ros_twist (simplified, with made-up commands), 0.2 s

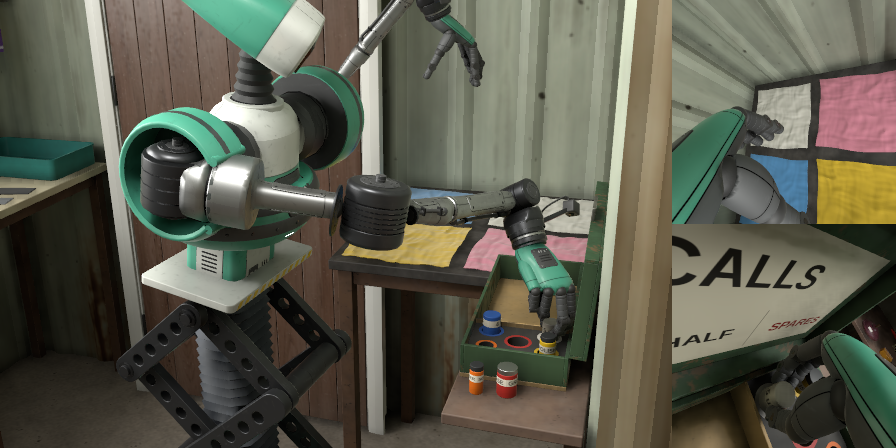R 532 124 851, 0 0 -100, 72 -69 0, 21, tips 15 28 124, 24 64 125, 6 64 126, -10 43 56, -22 42 51. L 191 590 1172, -15 -13 -98, -76 -62 20, 96, tips 15 12 123, 21 -106 124, 4 -106 125, -13 -107 122, -28 -104 102. Base. Camera 770 -1115 1487, -43 83 -34, 89 45 -3

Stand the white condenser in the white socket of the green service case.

right_twist: {linear: {x: 0.000, y: 0.000, z: 0.000}, angular: {x: 0.00, y: 0.00, z: 0.00}}
right_gripper: {position: 0.006}
right_thumb: {thumb_x: -0.008, thumb_y: -0.058, thumb_z: 0.014}
right_index: {index_x: 0.005, index_y: 0.024, index_z: 0.007}
right_middle: {middle_x: 0.001, middle_y: 0.027, middle_z: 0.009}
right_ring: {ring_x: 0.000, ring_y: 0.000, ring_z: 0.000}
right_little: {little_x: 0.000, little_y: 0.000, little_z: 0.000}
left_twist: {linear: {x: 0.000, y: 0.000, z: 0.000}, angular: {x: 0.00, y: 0.00, z: 0.00}}
left_gripper: {position: 0.096}
left_thumb: {thumb_x: 0.000, thumb_y: 0.000, thumb_z: 0.000}
left_index: {index_x: 0.000, index_y: 0.000, index_z: 0.000}
left_middle: {middle_x: 0.000, middle_y: 0.000, middle_z: 0.000}
left_ring: {ring_x: 0.000, ring_y: 0.000, ring_z: 0.000}
left_little: {little_x: 0.000, little_y: 0.000, little_z: 0.000}
cmd_vel: {linear: {x: 0.000, y: 0.000}, angular: {z: 0.00}}
